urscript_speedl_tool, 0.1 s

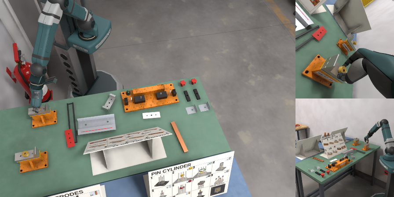R -534 1133 581, -29 96 -2, 4 -1 -100, 11, tips 15 29 124, 15 66 125, 7 43 68. Base. Camera 1259, 6 86 51, 100 -7 0

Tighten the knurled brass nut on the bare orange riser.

speedl(in_tool([-0.004, 0.003, 0.000, 0.14, 0.30, 0.33]), a=5)
rq_move(255)
set_thumb([0.000, 0.000, 0.000])
set_index([0.000, 0.000, 0.000])
set_middle([0.000, 0.000, 0.000])
set_base([0.000, 0.000, 0.00])
